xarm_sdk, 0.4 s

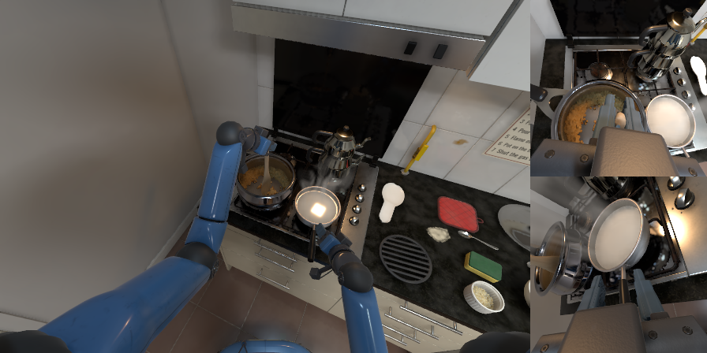R 463 -197 201, 82 8 -57, -32 -76 -56, 42. L 704 -17 366, 57 -47 -67, -64 -77 0, 14. Base. Head 0 50. Camera 107 0 911, 64 0 -77, 0 -100 0
right.set_servo_cartesian([463.1, -196.8, 200.6, -135.4, -36.6, -53.5])
right.set_gripper_position(383)
left.set_servo_cartesian([703.6, -16.9, 366.5, -179.7, -48.0, -39.9])
left.set_gripper_position(123)
base.move(0.0, 0.0, 0.0)
head.move(0.1, 50.0)

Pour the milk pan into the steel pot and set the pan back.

right.set_servo_cartesian([463.2, -196.7, 200.6, -135.4, -36.6, -53.5])
left.set_servo_cartesian([721.7, -31.3, 366.3, -179.7, -48.0, -39.9])
left.set_gripper_position(2)
head.move(0.2, 49.9)
